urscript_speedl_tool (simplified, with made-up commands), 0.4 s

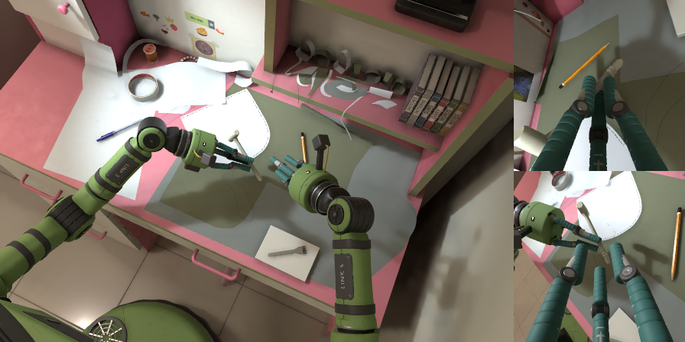R 53 878 401, -48 56 68, 82 0 58, 29. L -25 978 452, 91 40 -12, -19 13 -97, 11. Camera 1072, 0 92 40, 100 0 0

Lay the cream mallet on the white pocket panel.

right: speedl(in_tool([0.000, 0.000, 0.000, 0.00, 0.00, 0.00]), a=5)
right: rq_move(183)
left: speedl(in_tool([-0.022, -0.043, -0.012, 0.22, -0.01, -0.68]), a=5)
left: rq_move(255)
